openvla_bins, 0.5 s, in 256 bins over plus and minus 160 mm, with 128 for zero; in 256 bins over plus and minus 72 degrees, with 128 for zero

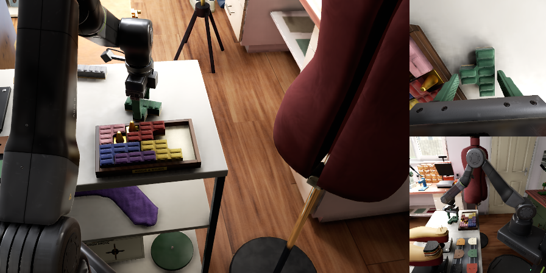R -176 -89 1109, -7 68 73, 16 -71 68, 74. Base. Camera 798, 7 -68 -73

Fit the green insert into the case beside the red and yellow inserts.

128 128 128 128 128 128 155 128 128 128
